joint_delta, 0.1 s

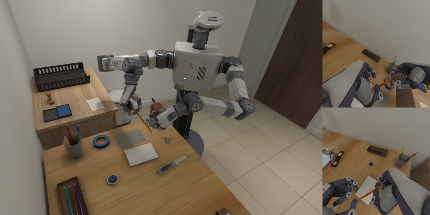R joints 83 70 -64 116 -105 84 -75, 540 -295 174, 18 55 -82, 64 -70 -32, 0, tips 18 36 106, 19 54 108, 6 45 63, -10 42 56, -22 42 51. L joints 72 5 -66 82 68 -46 77, 555 -242 166, -32 -81 -49, -94 31 12, 10, tips 17 -29 107, 18 -64 107, 6 -43 74, -10 -40 67, -21 -39 60. Torso joints 563. Camera 1222 -166 732, -80 -2 -59, -8 99 7

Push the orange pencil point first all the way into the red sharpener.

R503487503502500504512500t500503498i501497498m500499501r500500500l501500500 L500500500500499500501500t500500500i500500500m500500501r500500500l500500500
